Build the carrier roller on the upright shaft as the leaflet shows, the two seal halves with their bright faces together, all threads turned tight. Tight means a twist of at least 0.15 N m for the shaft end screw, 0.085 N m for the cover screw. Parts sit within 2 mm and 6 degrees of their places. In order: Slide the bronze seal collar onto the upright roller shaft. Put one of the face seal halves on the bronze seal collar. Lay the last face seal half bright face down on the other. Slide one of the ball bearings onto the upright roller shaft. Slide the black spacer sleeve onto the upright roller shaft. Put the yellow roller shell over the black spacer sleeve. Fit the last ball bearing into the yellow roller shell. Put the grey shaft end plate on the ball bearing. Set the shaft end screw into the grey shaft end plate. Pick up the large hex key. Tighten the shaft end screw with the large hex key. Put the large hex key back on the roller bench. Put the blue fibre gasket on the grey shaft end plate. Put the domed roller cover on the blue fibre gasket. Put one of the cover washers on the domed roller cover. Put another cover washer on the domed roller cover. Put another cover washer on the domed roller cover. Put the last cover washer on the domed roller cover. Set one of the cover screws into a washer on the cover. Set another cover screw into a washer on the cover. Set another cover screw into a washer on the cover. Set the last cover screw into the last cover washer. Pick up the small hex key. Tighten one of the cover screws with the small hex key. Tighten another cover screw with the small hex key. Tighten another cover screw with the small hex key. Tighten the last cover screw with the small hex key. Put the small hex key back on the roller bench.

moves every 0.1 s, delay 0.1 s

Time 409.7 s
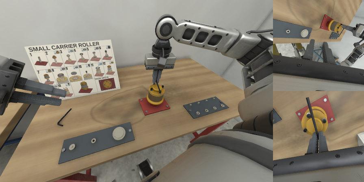C543 R525564339500600500401500514004e594520322 L453543294562571533563429533023e380519217

R496501503500561500500
R497501503500561500500
R498501504500560500500
R498501504500560500500e498497501
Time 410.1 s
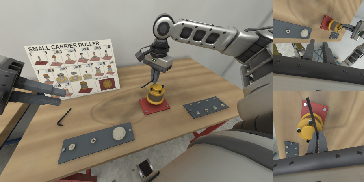C543 R524563340500600500449500586004e593520322 L453542294562571533563429533023e380519217

R499501505500561500500e498497501
R500501505500561500500e500498500
R501501504500561500500e499498500
R502501504500561500500e501498499
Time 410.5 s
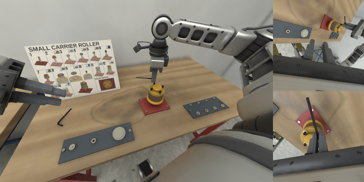C543 R523564342500600500536500593004e592519323 L453542294562571533563429533023e380519217

R503501503500560500500e503498498
R504501503500560500500
R504501502500561500500
R504501501500561500500
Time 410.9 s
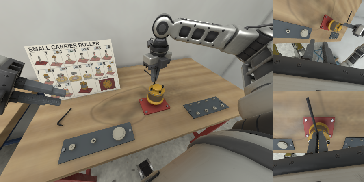C543 R525564343500600500595500531004e593518322 L453542294562571533563429533023e380519217

R504501500500560500500
R504501499500560500500e503496497
R504501498501561500500
R503501497501558500500
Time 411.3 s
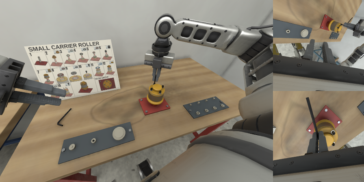C543 R527564343500600500583500445004e595517321 L453542294562571533563429533023e380519217

R502501498500543500500
R501500499500526500500
R500497500500511500500
R500494500500498500500
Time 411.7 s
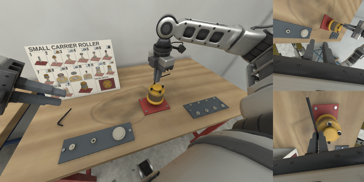C543 R527564342500600500542500409004e596518320 L453542294562571533563429533023e380519217

R499494502500475500500
R498498503500453500500
R497500503500442500500e497499502
R496500502500441500500
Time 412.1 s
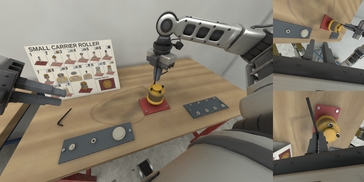C543 R527562343500600500578500438004e595518321 L453542294562571533563429533023e380519217

R495500501500441500500
R496500500500440500500
R496500499500440500500e496498502
R496500499500440500500
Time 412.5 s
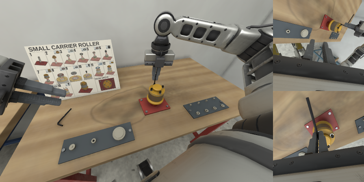C543 R525562343500600500598500521004e593518322 L453542294562571533563429533023e380519217

R496500498500441500500
R497500497499441500500
R498500496500440500500
R499500496500440500500e500500500
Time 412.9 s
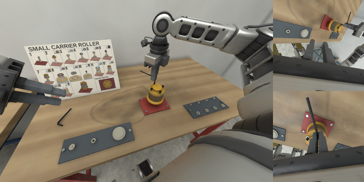C543 R523562342500600500546500589004e592519323 L453542294562571533563429533023e380519217

R500500496500441500500e502499499
R501499496500441500500e502501499
R502500496500440500500e502503499
R502500496500440500500e502503499
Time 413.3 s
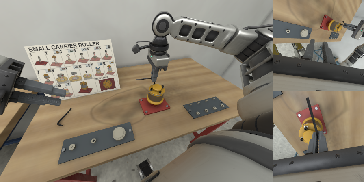C543 R524562340500600500461500592004e593519322 L453542294562571533563429533023e380519217

R503500497500441500500e503501498
R504500498500441500500
R504500499500441500500
R504500499500440500500
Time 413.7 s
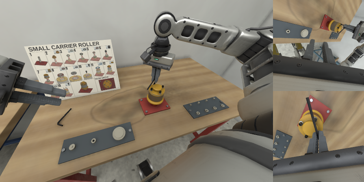C543 R525562339500600500404500529004e594520322 L453542294562571533563429533023e380519217

R504500500500440500500e502500498
R504500501500441500500e502499498
R504500502500441500500e503501498
R503500503500444500500e502503499
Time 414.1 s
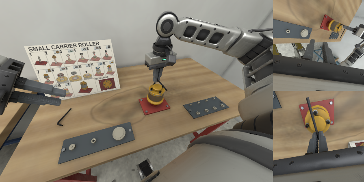C543 R527562339500600500417500444004e595521321 L453542294562571533563429533023e380519217

R502502502500465500500
R501503501
R500504500500500500500
R499504499500505500500
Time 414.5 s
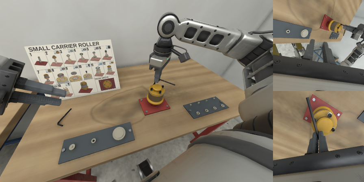C543 R527563340500600500447500415004e596522320 L453543294562571533563429533023e380519217

R499504499500514500500
R499503499500521500500
R499501499500516500500
hold
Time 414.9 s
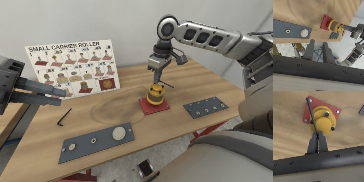C543 R527564339500600501430500429004e596522321 L453543294562571533563429533023e380519217

hold
R498501499500525500500
R497501499500550500500e498496501
R496501499500560500500
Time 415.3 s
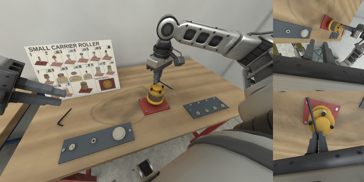C543 R527564339500600501414500450004e595521321 L453543294562571533563429533023e380519217

R496501500500560500500
R496501501500560500500
R496501502500561500500
R496501503500561500500e497497502
